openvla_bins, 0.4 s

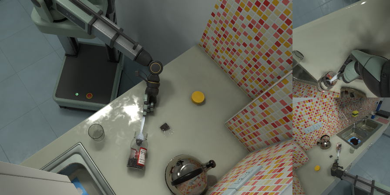R -6 82 1146, -19 89 -41, 2 42 91, 0, tips 15 39 124, 17 52 126, 6 45 64, -10 42 57. Camera 2004, 3 -36 -93

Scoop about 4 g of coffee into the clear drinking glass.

134 92 142 128 128 128 0 128 128 128 128 128 128 128 128 128 128 128 128
